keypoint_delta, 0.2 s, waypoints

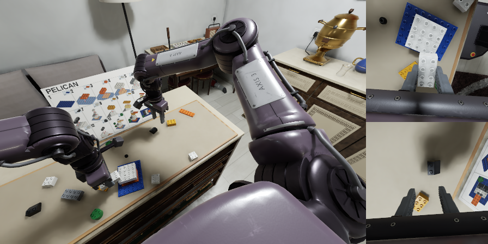R -123 487 475, 0 100 0, -82 0 57, 44. L -257 478 172, 0 100 0, 61 0 -79, 31. Base. Camera 580, 0 73 68, 100 0 0

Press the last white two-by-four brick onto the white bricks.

R500500500 L534499519477499523522499479 B500500500
